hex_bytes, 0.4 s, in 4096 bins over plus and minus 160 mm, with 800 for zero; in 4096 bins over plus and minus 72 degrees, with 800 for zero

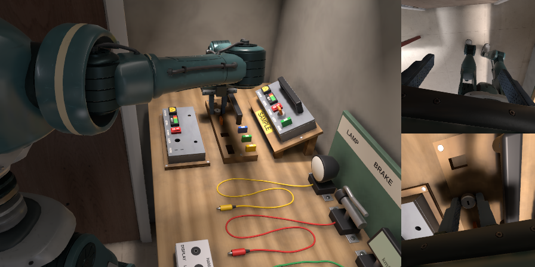R 68 611 921, 1 100 0, 99 -1 15, 28. L -555 351 783, 0 100 0, 99 0 -14, 110. Base. Camera 650, 1 61 79, 100 -2 0

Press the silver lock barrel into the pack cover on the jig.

7FF7FF7D9800800800FFF800800800800800800000800800800
